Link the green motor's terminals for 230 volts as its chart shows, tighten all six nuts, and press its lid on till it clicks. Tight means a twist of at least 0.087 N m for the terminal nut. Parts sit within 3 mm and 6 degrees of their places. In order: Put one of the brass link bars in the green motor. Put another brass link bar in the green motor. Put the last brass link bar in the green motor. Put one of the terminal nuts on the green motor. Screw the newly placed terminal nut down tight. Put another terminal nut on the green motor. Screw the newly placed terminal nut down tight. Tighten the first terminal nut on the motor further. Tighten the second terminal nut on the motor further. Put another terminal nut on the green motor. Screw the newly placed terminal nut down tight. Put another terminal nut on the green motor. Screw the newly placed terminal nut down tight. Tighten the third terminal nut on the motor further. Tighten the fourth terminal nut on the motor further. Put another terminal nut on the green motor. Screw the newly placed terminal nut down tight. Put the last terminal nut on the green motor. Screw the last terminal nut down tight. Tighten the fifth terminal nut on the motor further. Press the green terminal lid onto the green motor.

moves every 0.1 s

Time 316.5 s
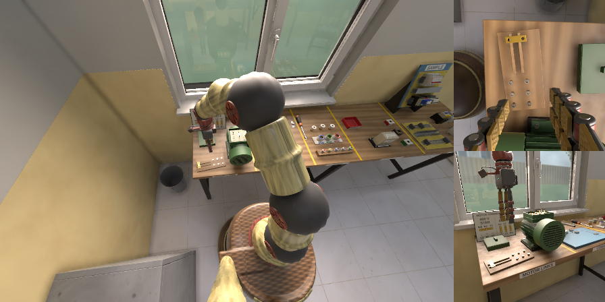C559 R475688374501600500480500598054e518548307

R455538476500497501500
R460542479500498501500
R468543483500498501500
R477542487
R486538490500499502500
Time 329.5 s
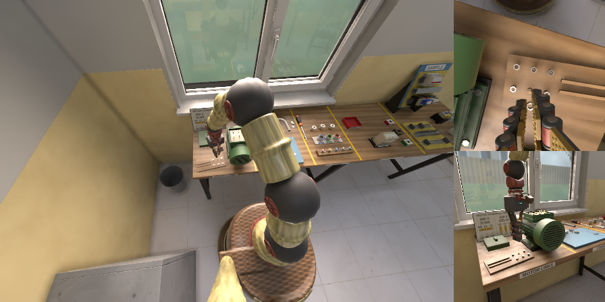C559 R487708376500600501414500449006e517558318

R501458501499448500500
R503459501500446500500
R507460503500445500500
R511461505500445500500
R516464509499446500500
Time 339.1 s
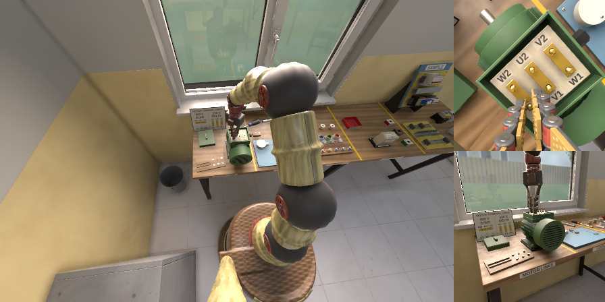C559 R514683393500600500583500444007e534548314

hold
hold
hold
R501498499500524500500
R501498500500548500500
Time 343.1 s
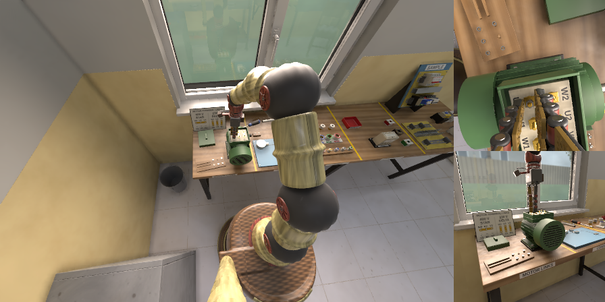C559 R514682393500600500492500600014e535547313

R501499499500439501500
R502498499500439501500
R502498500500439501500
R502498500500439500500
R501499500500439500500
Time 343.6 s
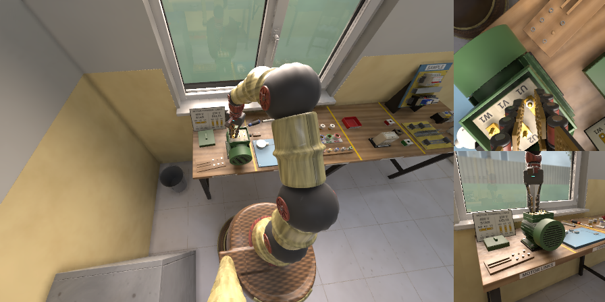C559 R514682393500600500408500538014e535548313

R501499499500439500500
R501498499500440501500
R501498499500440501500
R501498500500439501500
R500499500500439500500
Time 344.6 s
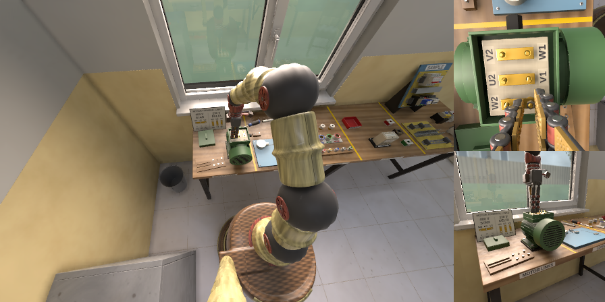C559 R514682393500600499511499401014e534548314

R500500498500439500500
R501499499500443500486
R501499499500464500500
R501499499500486501500
R501498499
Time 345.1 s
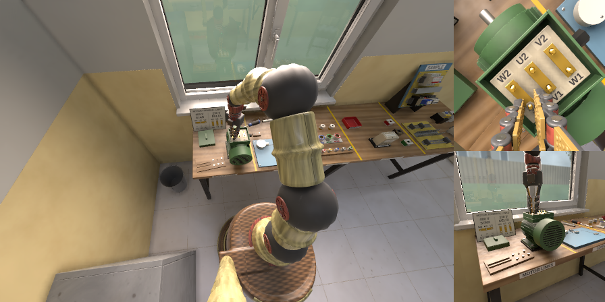C559 R514683393500600500583500444010e534548314

hold
hold
hold
hold
hold
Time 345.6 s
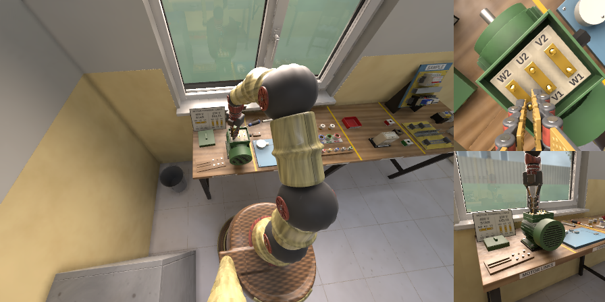C559 R514683393500600499583500444007e534548314

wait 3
R501497499
hold
hold
R501497499500524500500
R501497500500548499500
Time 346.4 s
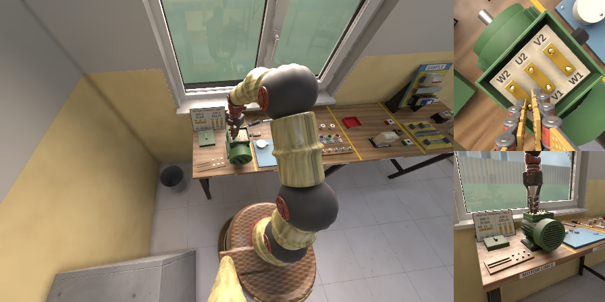C559 R514683393500600500576500435006e534548314

R501497500500560499500
R501497500500561499500
R501497500501561500500
R501497499500561500500
R501497499500561500500
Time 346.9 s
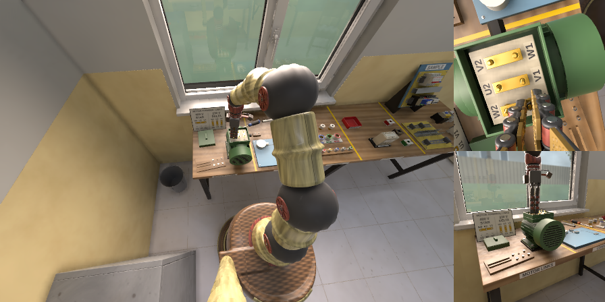C559 R514683393500600500489500401006e534549314

R501497499500561500500
R501497499500561500500
R501497499500561499500
R501497499500561499500
R501497499500561500500
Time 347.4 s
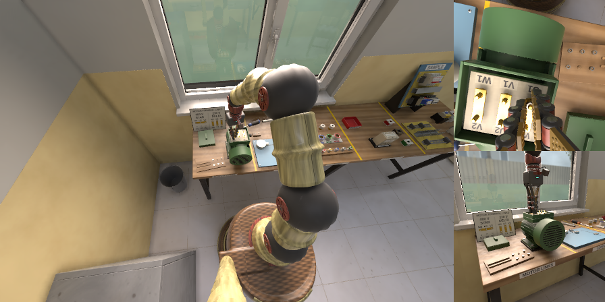C559 R514683393501600500403501475006e534548314

R501497499500561500500
R501497499500561500500
R501497499501560500500
R501497499501560500500
R500497499500561500500
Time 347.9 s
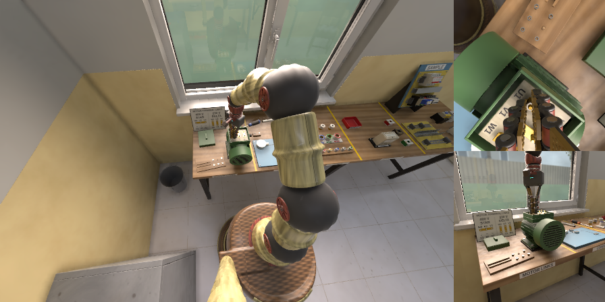C559 R514683393500600500432500574006e535548314

R500497500500561500500
R500497500500561499500
R500497500501561499500
R501497500501561499500
R501497500501561500500
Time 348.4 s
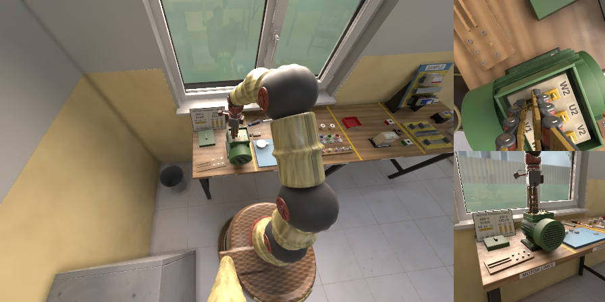C559 R514684393500600500535500594006e534548314

R501496500500561500500
R501495500500557499510
R501495500500536499508
R501495500501514500500
hold
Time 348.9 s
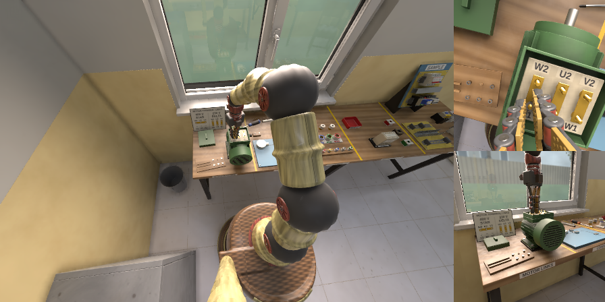C559 R514683393500600499590500544008e535548313

hold
R501500498
R501499498500496500500
R501497498500476500500
R502496498500454500500
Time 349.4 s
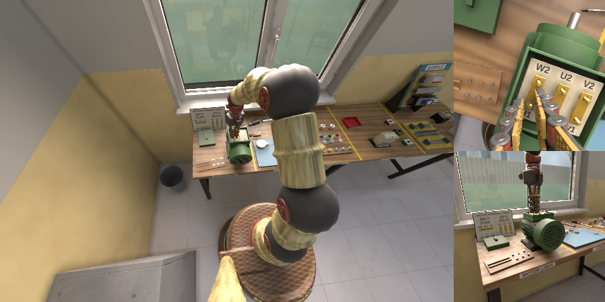C559 R514683393500600500587500549014e535548313

R502496499500442500500
R502497499500439500500
R502498499500439501500
R502499499500439501500
R502498499500439501500
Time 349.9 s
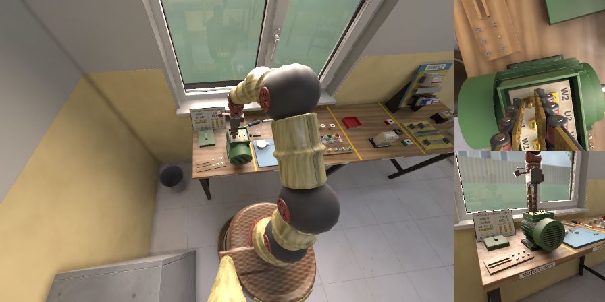C559 R514682393500600500492500600014e535548313

R501498499500439500500
R501498499500439500500
R501499500500439500500
R502499500500439501500
R502498500500439501500
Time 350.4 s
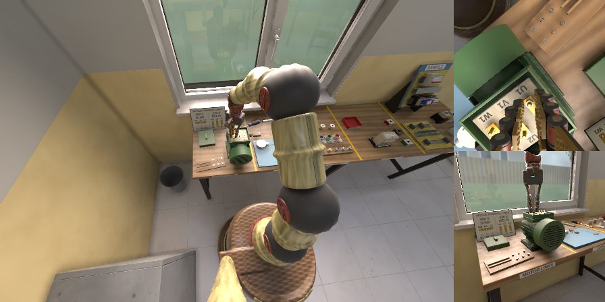C559 R514682393500600500408500538014e535548313

R501498500500440501500
R501498500500440500500
R501499499500439500500
R500498499500439501500
R500498499500439501500
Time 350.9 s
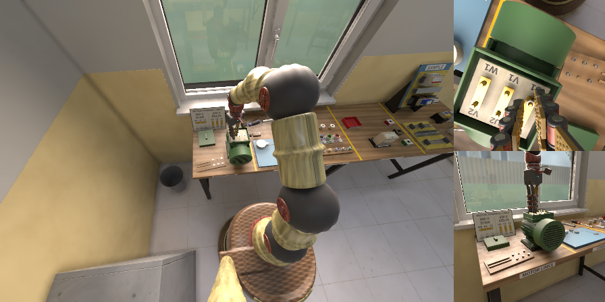C559 R514682393500600500417500445014e535548313

R501498500500439501500
R501499499500439500500
R501500499501439500500
R500501498501439501500
R500501498500439501500
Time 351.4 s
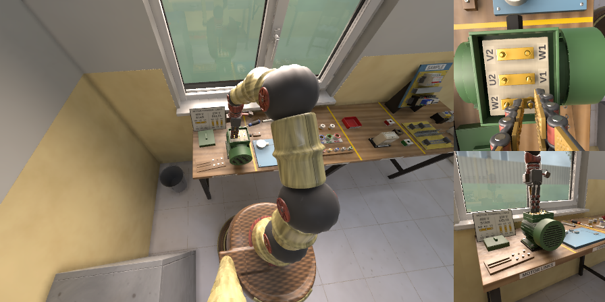C559 R514682393500600500522500402014e535548313

R501500499500439500500
R501500499500443500486
R501499499500464501500
R501499499500486501500
R501498499
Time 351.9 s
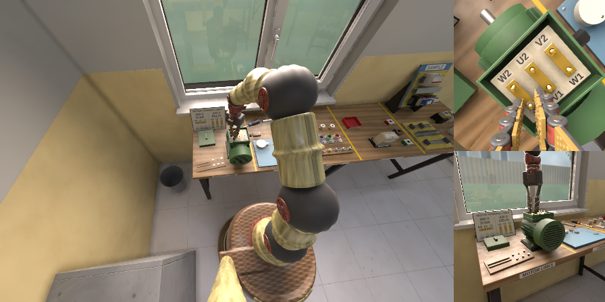C559 R514683393500600500583500444014e535549313

hold
R501498499
hold
hold
hold
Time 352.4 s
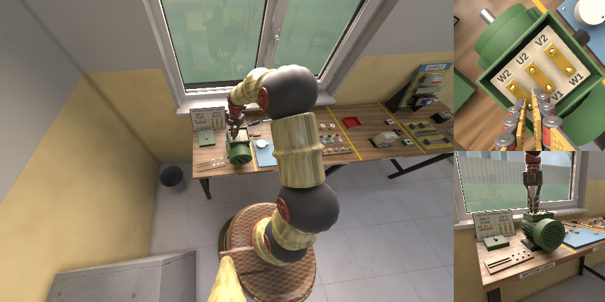C559 R514683393500600500583500444007e534549314

hold
hold
hold
R501498499500524500500
R501498500500548500500
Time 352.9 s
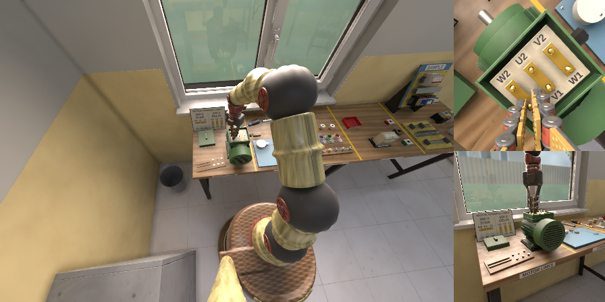C559 R514683393500600500581500442006e534549314

R501498500500560499500
R501498500500561499500
R501498499500561499500
R501498499500561500500
R501498499500561500500
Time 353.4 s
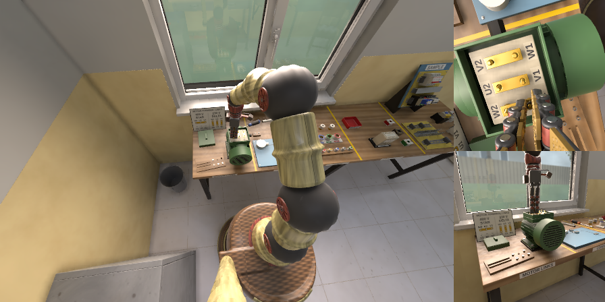C559 R514683393500600500489500401006e534549314

R501498499500561500500
R501498499500561499500
R501498499500561499500
R501498499500560499500
R501498499501560500500
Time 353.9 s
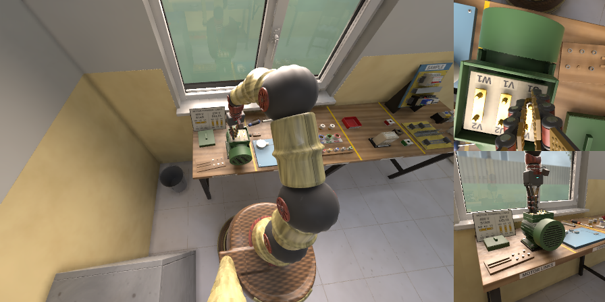C559 R514683393500600500403500474006e534549314

R501498499501561500500
R501498499500561500500
R501498499500561500500
R500498499500561500500
R500498499500561499500
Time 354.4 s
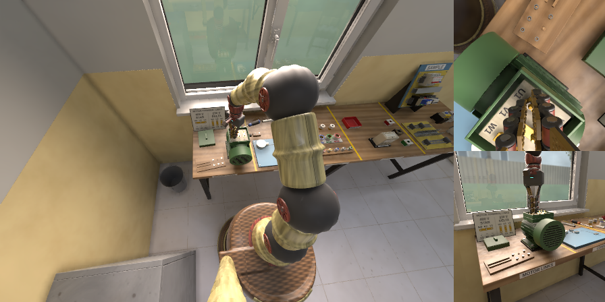C559 R514683393500600500433500574006e535549314

R500498499500561499500
R500498499501561499500
R500498500501561500500
R501498500501561500500
R501498500500561500500
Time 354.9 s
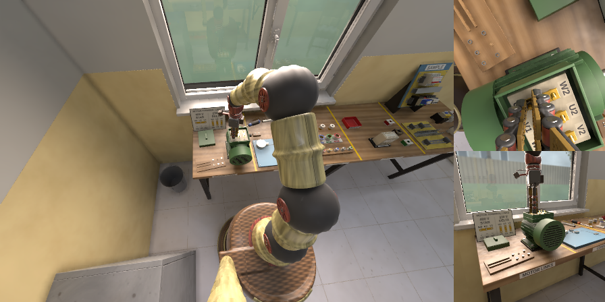C559 R514683393500600500535500594006e534549313

R501497500500561499500
R501496500500557499510
R501496500500536500508
R501496499501514500500
Re497496509
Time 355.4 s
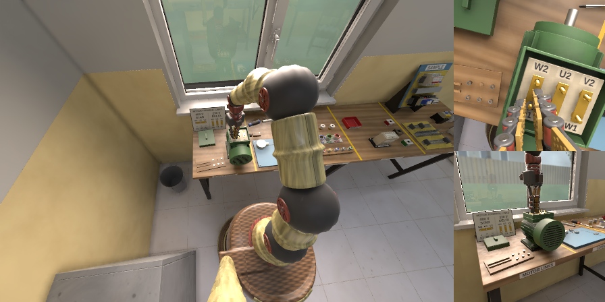C559 R514683393500600500590500544011e535548313

Re496497510
R501500499
R501499499500496500500
R502497499500476500500
R502496498500454500500
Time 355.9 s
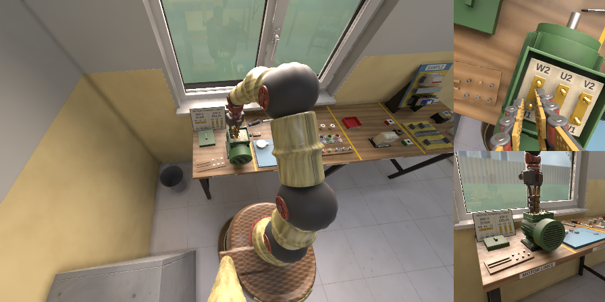C559 R514683393500600500583500555014e534547313

R502496498500442501500
R501497498500439501500
R502498499500439500500
R502498499500439500500
R502498500500439500500
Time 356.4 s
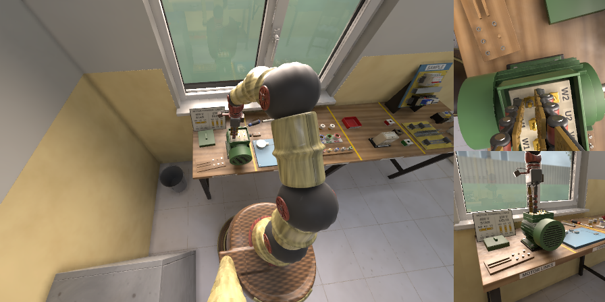C559 R514682393500600500492500600014e535547313

R502498500500439501500
R501498499500439501500
R501498499500439500500
R501498500500439500500
R501499500500439500500
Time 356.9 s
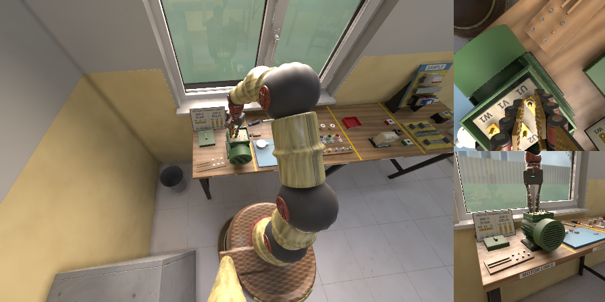C559 R514682393500600500408500538014e535547313

R501499500500439501500
R501499499500439501500
R501498499500440500500
R501498500500440500500
R501498500500439501500
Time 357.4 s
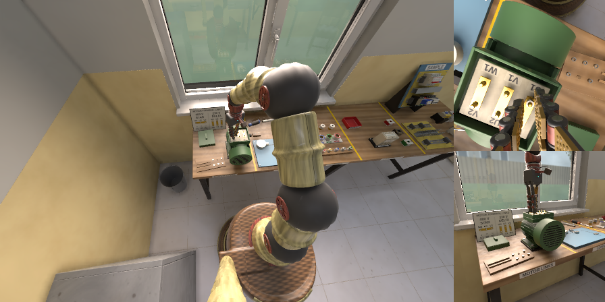C559 R514682393500600500423500436014e534548313

R501499499500439501500
R501500499500439500500
R500500499500439500500
R500501499500439501500
R500501498500439501500
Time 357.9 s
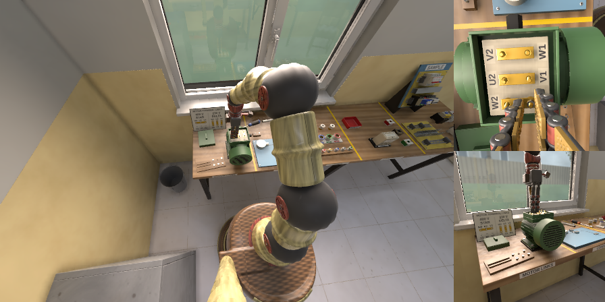C559 R514682393500600500511499401014e534548314

R501500498500439501500
R501499498501443501486
R501499499501464500500
R501499499500486500500
hold
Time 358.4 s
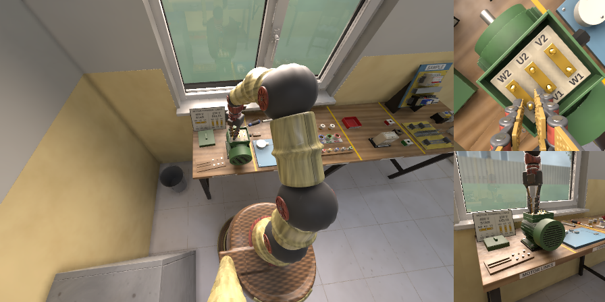C559 R514683393500600500583500444013e534548314

hold
hold
hold
hold
hold
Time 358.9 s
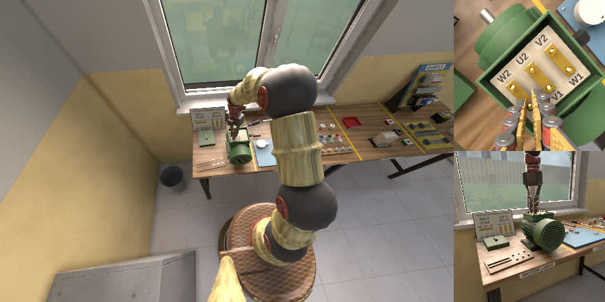C559 R514683393500600500583499444007e534548314

hold
R501498499500524500500
R501498500500548500500
R501498500500560500500
R501498500500561500500
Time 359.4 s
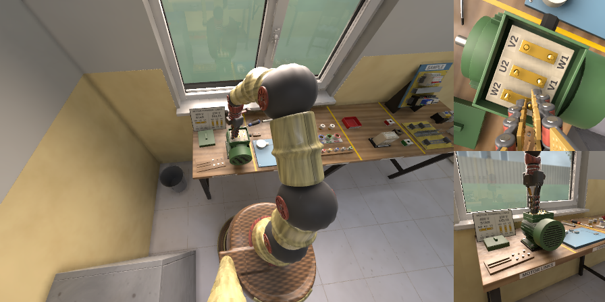C559 R514683393500600500542500409006e534549314

R501498500500561499500
R501498499500561499500
R501498499501561499500
R501498499501561500500
R501498499500561500500
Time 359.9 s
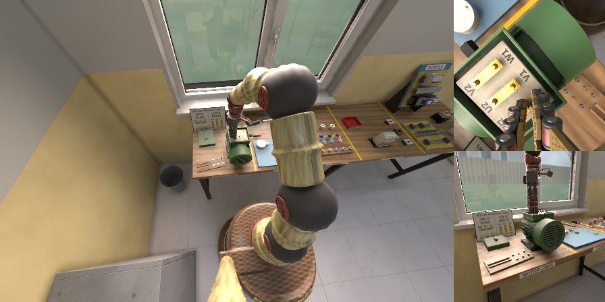C559 R514683393500600500439500421006e534548314

R501498499500561500500
R501498499500561500500
R501498499500561500500
R501498499500561500500
R501498499501561500500
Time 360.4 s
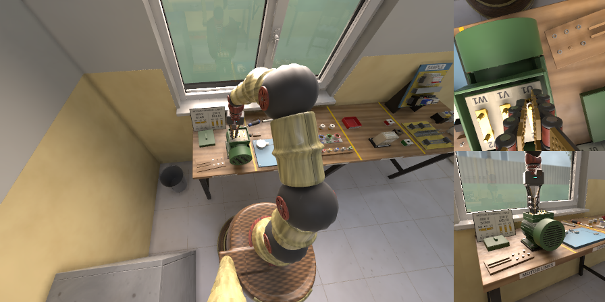C559 R514683393500600499402500517006e534548314

R501498499501561499500
R500498499500561499500
R500498499500561500500
R500498499501561500500
R500498500501561500500
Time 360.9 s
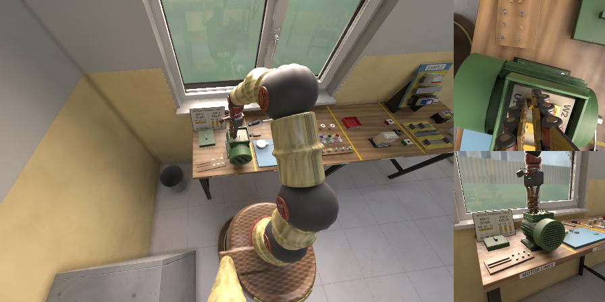C559 R514684393500600500460500592006e534548314

R500498500500561500500
R501498500500561500500
R501498500500561499500
R501497500500561499500
R501497500500557499510
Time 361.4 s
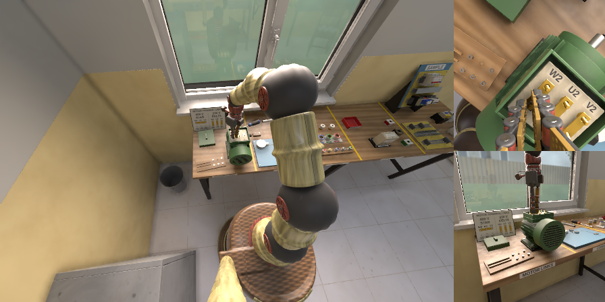C559 R514684393500600499571501570006e534548314

R501496500501536499508
R501496499501514499500
hold
hold
R501497499
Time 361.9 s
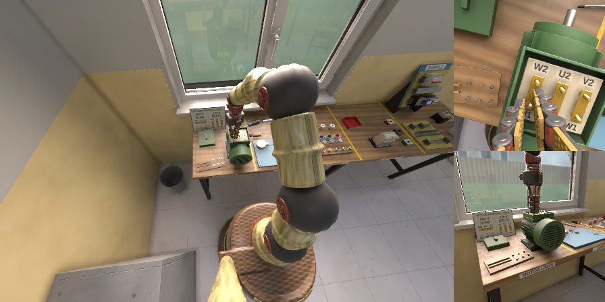C559 R514683393500600500590500544014e534548313

R501499499500496500500
R501498499500476501500
R501496499500454501500
R502496498500442501500
R502497499500439500500
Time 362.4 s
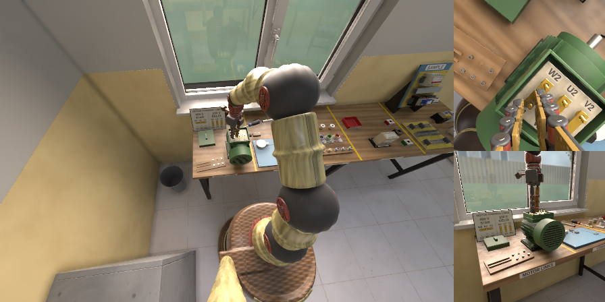C559 R514682393500600500554500584014e534548313

R502498499500439500500
R501498499500439501500
R502498499500439501500
R502498499500439501500
R502499499500439500500
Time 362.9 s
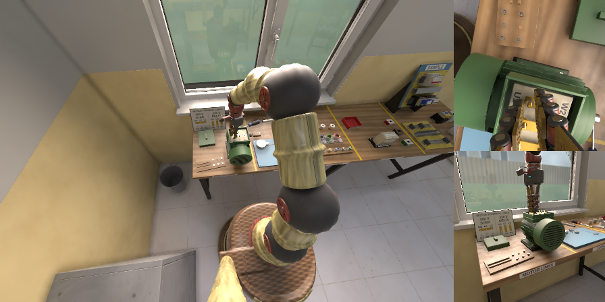C559 R514682393500600500450500587014e535548313

R501499500500439500500
R501499500500439501500
R501498500500439501500
R502498500500439501500
R501498499500439500500
